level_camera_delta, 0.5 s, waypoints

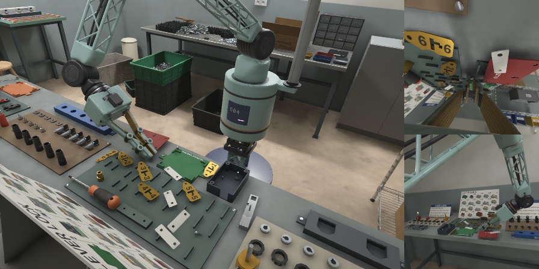R -154 510 642, 68 59 -43, 53 0 85, 8. Base. Camera 1386, 3 56 83, 100 -5 0

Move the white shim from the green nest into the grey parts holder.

R500500500500500500515 B500500500
